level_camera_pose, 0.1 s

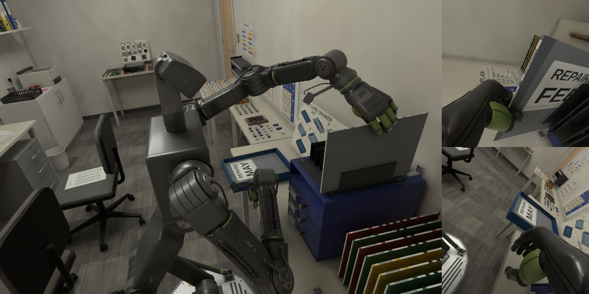R 59 721 777, -1 100 1, -15 -1 99, 32, tips 15 23 124, 21 70 126, 4 71 125, -13 71 122, -27 73 109. L 397 360 633, 57 82 9, -17 1 99, 0, tips 15 -39 124, 21 -54 125, 4 -54 125, -12 -55 121, -28 -51 109. Base. Camera 834, -5 50 86, 99 10 0
R515680444499600501485499599032t500500500i500500500m500500500r500500500l500500500 L599590408557582509483501599000t500500500i500500500m500500500r500500500l500500500 B500500500

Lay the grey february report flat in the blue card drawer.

R515680444500600501485499599032 L599581408557582510483500599000t501484494i499509496m500504498r500501500
